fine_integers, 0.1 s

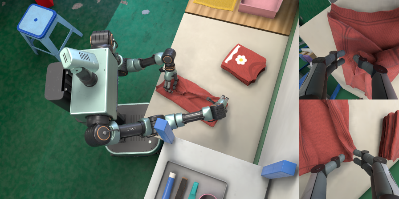R 659 -4 64, 16 43 -89, 57 69 44, 20, tips 0 -19 146, 12 18 147, -12 18 147. L 380 110 40, -2 -54 -84, 63 65 -43, 19, tips 0 19 146, 12 -17 146, -12 -18 146. Base. Camera 506 -471 1695, -15 30 -94, 99 -1 -16
65930,-443,6394,9815,28796,7339,1993,0,-1896,14551,1151,1825,14653,-1152,1789,14669,38017,11008,4007,9596,26984,-7944,1945,0,1894,14560,1151,-1743,14639,-1152,-1780,14638,0,0,0

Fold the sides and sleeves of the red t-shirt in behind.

65680,-662,7074,9822,28808,7328,2018,0,-1839,14504,1151,1866,14651,-1152,1769,14627,37154,9859,4041,9758,26733,-8467,1978,0,1911,14511,1151,-1697,14669,-1152,-1811,14646,3,3,0
